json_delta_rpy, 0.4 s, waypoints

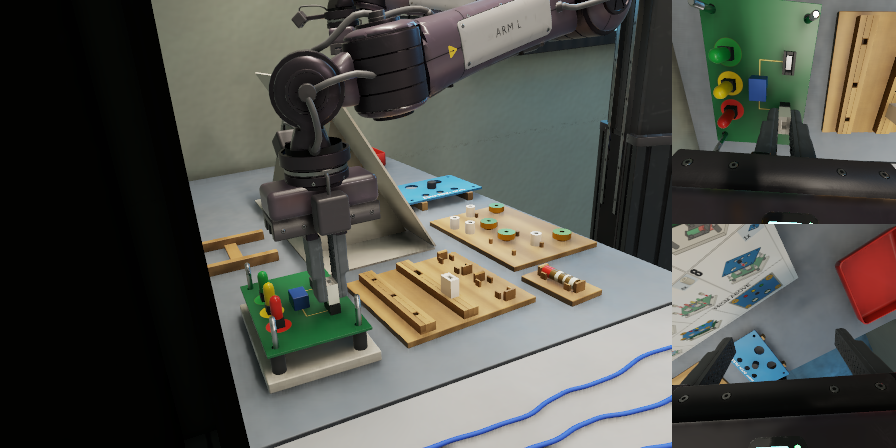R 429 -111 212, 0 0 -100, 0 -100 0, 110. L 413 467 70, -1 0 -100, -90 -43 1, 11. Base. Camera 334 938 322, 13 -93 -36, -99 -10 -9

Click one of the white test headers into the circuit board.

{"right": {"position": {"x": 0.4, "y": 0.3, "z": -0.1}}, "left": {"position": {"x": 0.3, "y": 0.3, "z": -0.7}, "rotation": {"roll": -0.1, "pitch": 0.0, "yaw": 0.0}, "grip": 0.24}, "base": {"forward": 0.0, "left": -0.1, "turn_left": 0.0}}
